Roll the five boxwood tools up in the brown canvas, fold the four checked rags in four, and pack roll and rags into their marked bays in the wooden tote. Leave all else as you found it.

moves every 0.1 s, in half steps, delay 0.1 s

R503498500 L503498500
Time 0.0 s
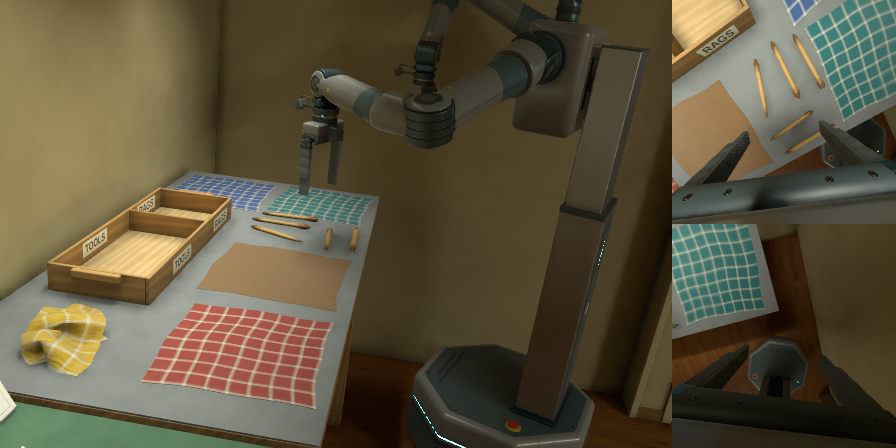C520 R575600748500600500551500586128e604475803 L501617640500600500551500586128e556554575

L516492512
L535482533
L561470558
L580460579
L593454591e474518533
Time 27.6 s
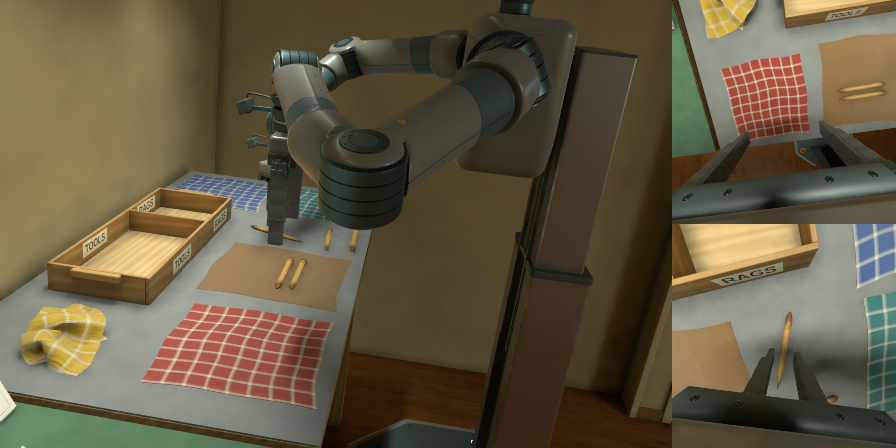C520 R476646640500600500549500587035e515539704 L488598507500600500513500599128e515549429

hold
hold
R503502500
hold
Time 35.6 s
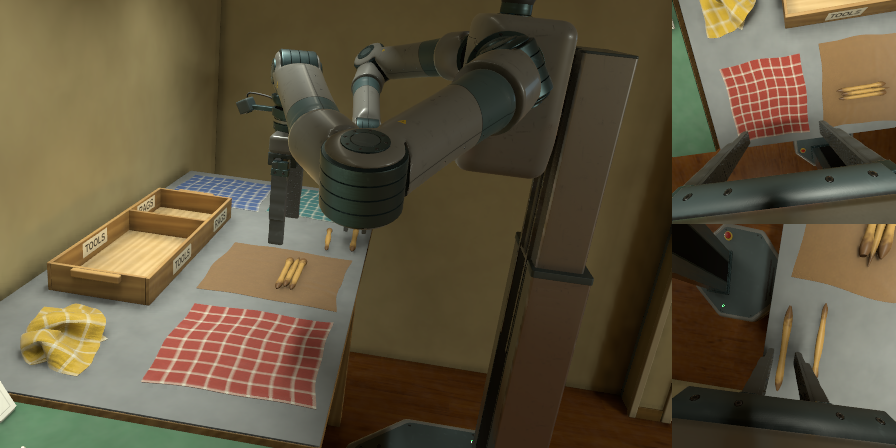C520 R528645643500600500400500510037e535542720 L488598507500600500513500599128e515549429

hold
hold
hold
hold
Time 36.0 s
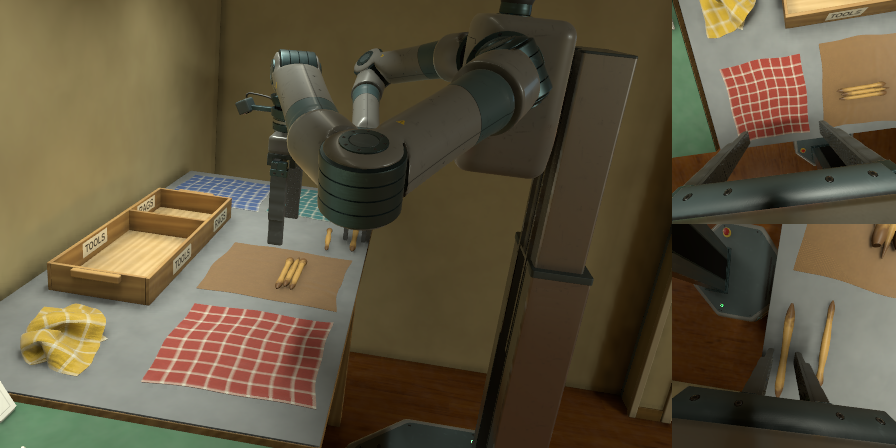C520 R529652644500600500400500510037e535546719 L488598507500600500513500599128e515549429

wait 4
R501500499
hold
hold
R500498500
hold
hold
hold
R503500500500500500463
hold
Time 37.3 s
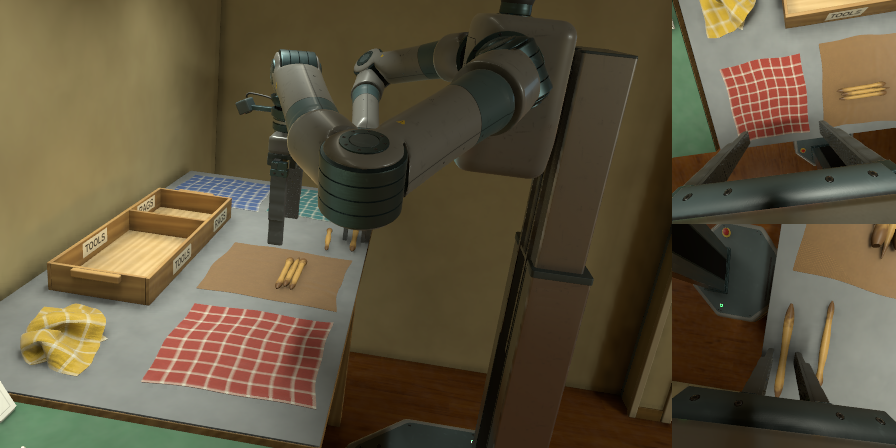C520 R529652644500600500400500510037e535546719 L488598507500600500513500599128e515549429

hold
hold
hold
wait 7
R503470500
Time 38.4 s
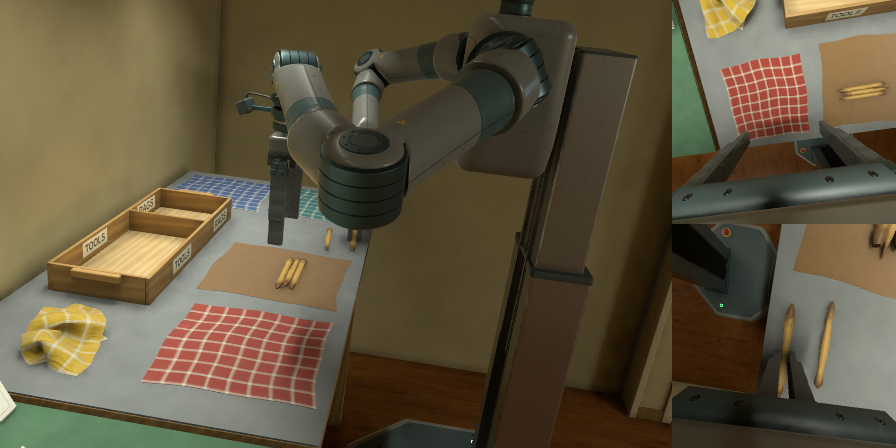C520 R529652644500600500400500510013e535546719 L488598507500600500513500599128e515549429

R498444496
R485424472
R467426444500502500500
R450448414e401482427
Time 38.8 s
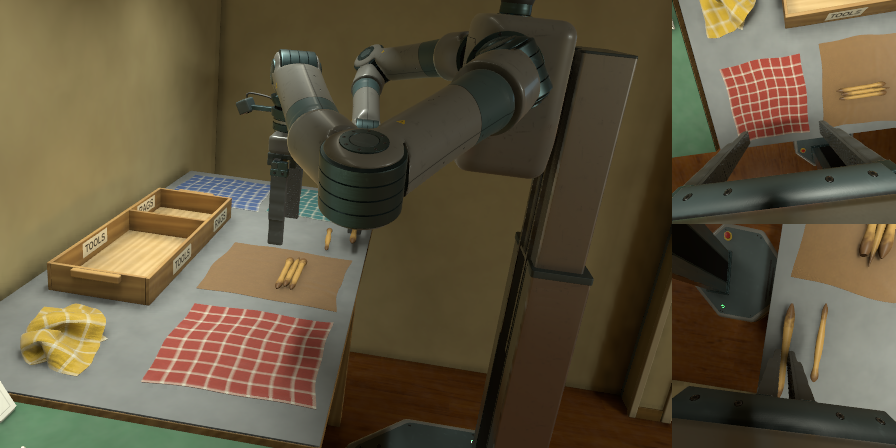C520 R528645642500600500400500510013e535543720 L488598507500600500513500599128e515549429

R437470395
R431488384500502500500
R429496380
R430498379
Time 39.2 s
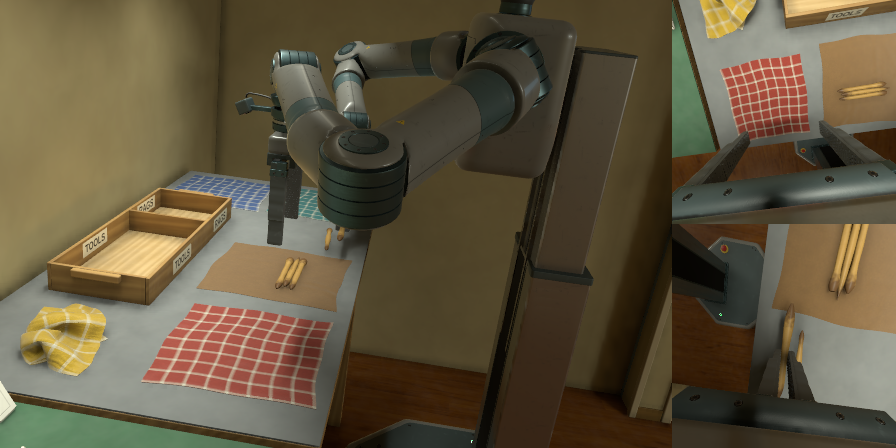C520 R518640627500600500401500511013e520542708 L488598507500600500513500599128e515549429

R430498379499502501500
R429498377
R429500377499502501500e426508380
R428500379499502501500
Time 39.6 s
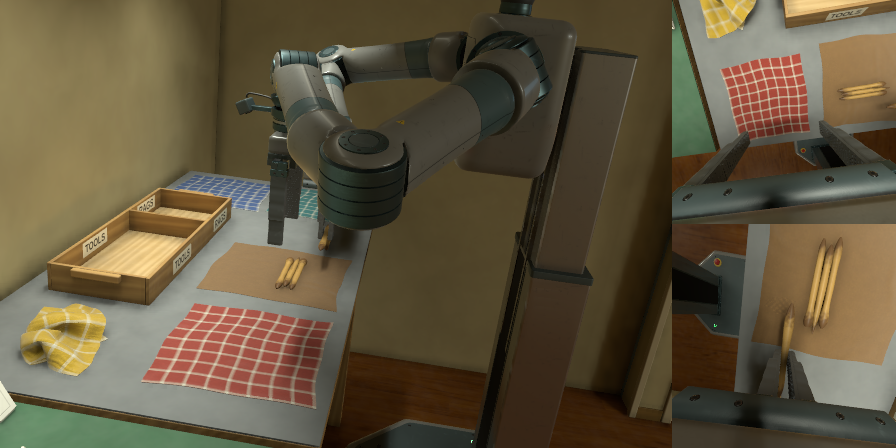C520 R507640609500600500401500512013e506544691 L488598507500600500513500599128e515549429

R428500379
R428500379499502501500
R431504381499502501500
R444516402
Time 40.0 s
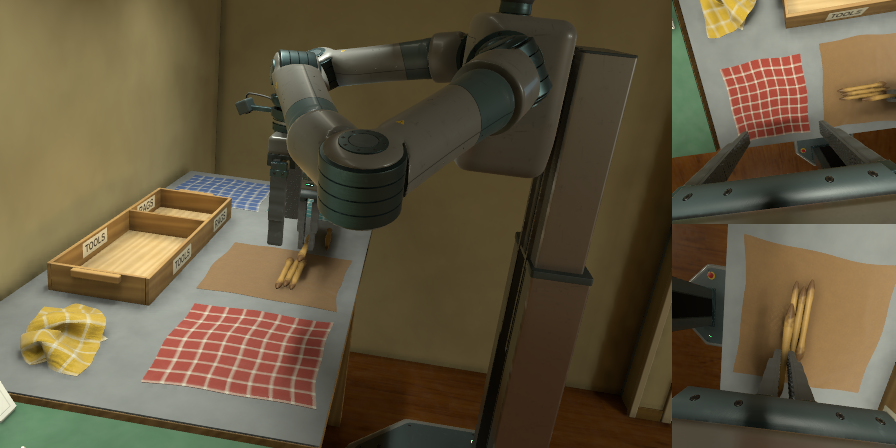C520 R496640590500600500401500513013e496545673 L488598507500600500513500599128e515549429

R459528427499502501500
R476538458
R490540482
R497530494
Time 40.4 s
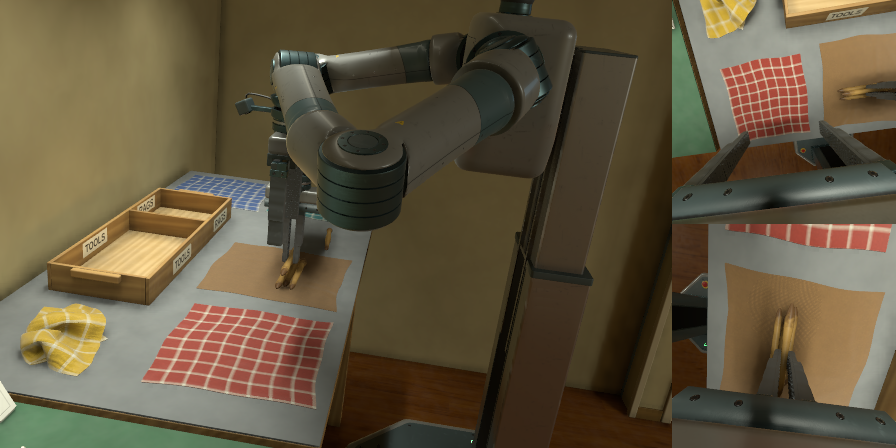C520 R489645579500600500401500514013e492549660 L488598507500600500513500599128e515549429

hold
hold
R501502501
hold
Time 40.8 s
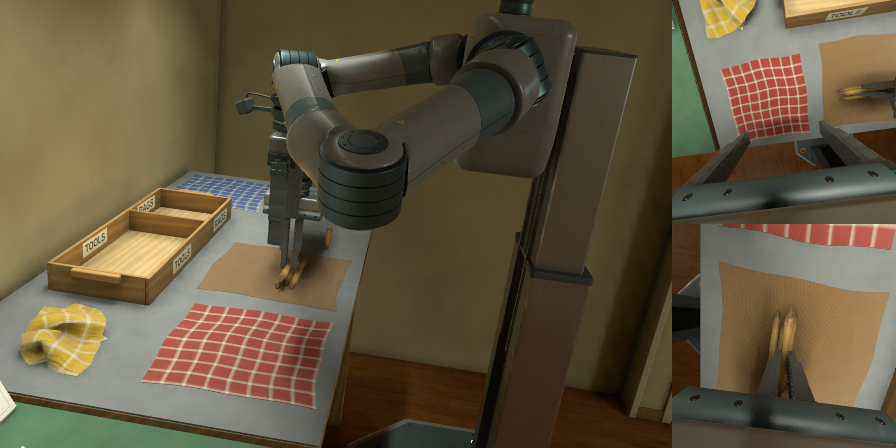C520 R489648579500600500401500514013e493551659 L488598507500600500513500599128e515549429

hold
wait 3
R503496503
hold
hold
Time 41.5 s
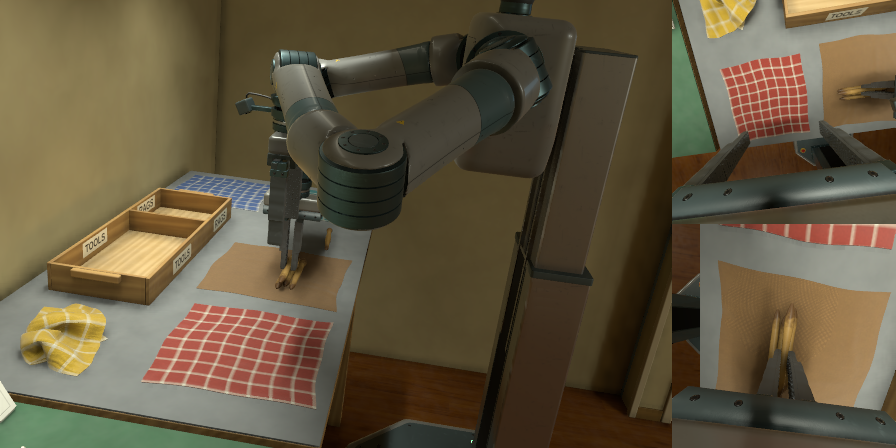C520 R489648579500600500401500514013e493551659 L488598507500600500513500599128e515549429

hold
hold
R501498501500500500510
R501498501500500500507
hold
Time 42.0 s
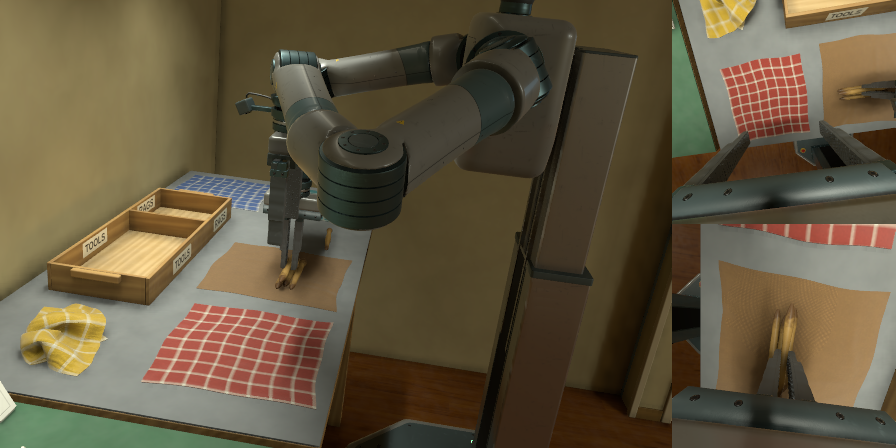C520 R489648579500600500401500514013e493551659 L488598507500600500513500599128e515549429

hold
hold
hold
hold
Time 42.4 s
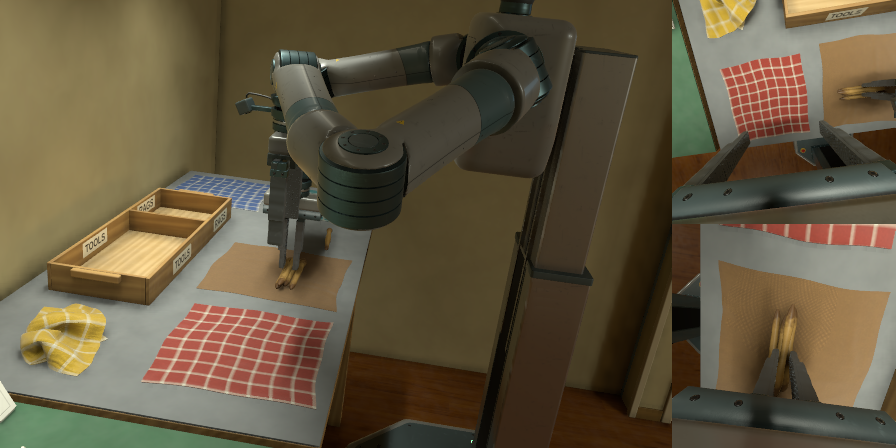C520 R489648579500600500401500514020e493551659 L488598507500600500513500599128e515549429

R501494501
R503470503e494478500
R504442510500500500503e492458509
R515432539
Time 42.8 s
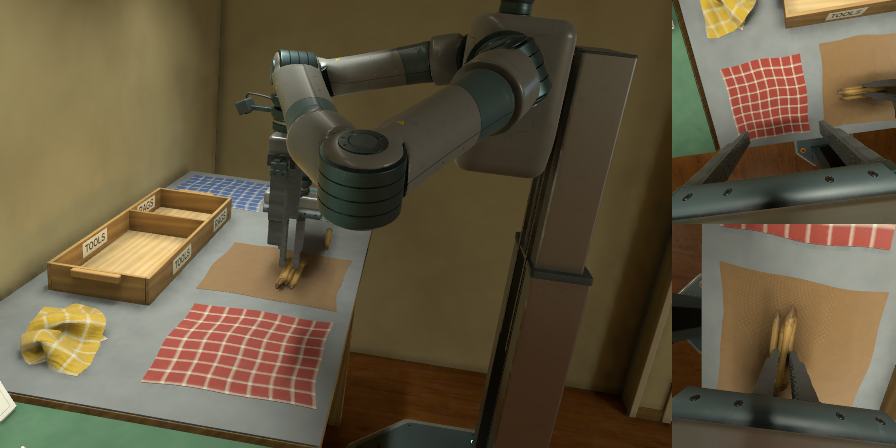C520 R489647579500600500401500514020e492551659 L488598507500600500513500599128e515549429

R527438573500498500505
R541460605500496500500
R547478625500494500503
R550492633
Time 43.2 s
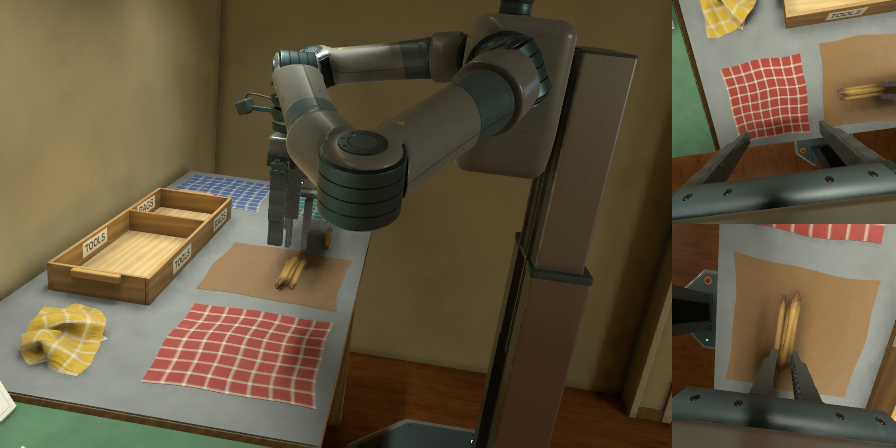C520 R492637589500600500401500513028e494544668 L488598507500600500513500599128e515549429

R550498636501494499503e560476626
R550500636501494499500
R552500637501494499500
R553500636500494500500
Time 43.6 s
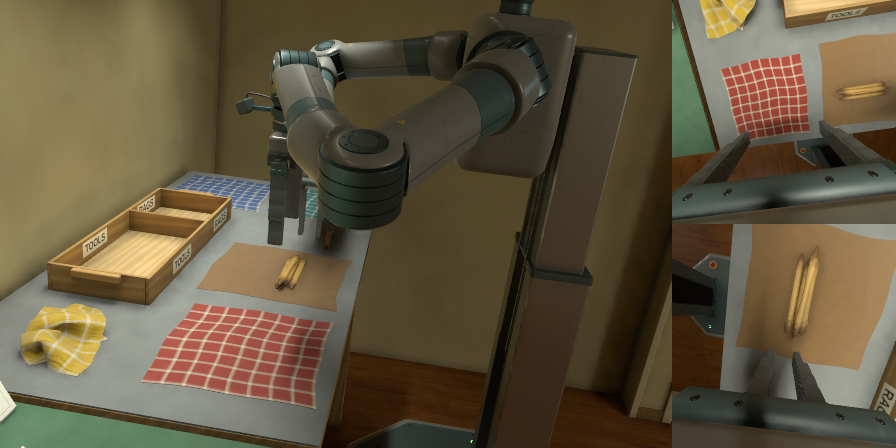C520 R499637609500600500400500509031e502541687 L488598507500600500513500599128e515549429

R554502637500494500505
R551510635
R548522626501494499500
R538544597e575504569
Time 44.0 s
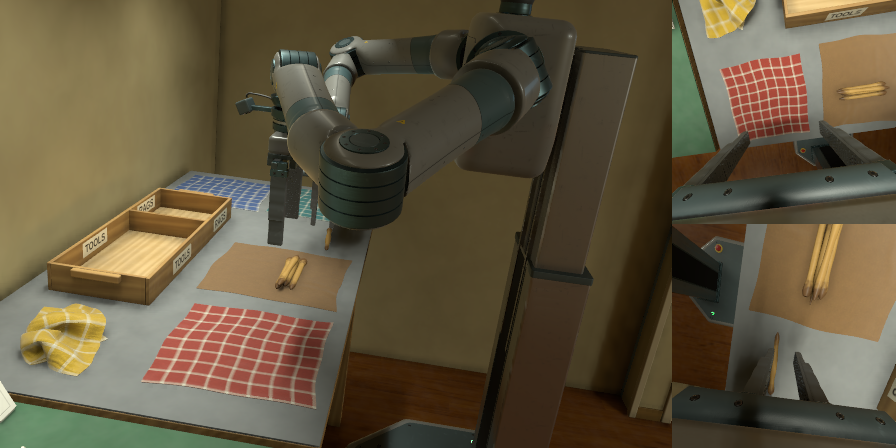C520 R507638630500600499400500507036e516538706 L488598507500600500513500599128e515549429

R526564566e548522537
R515572534e520532511
R507570515
R503550506
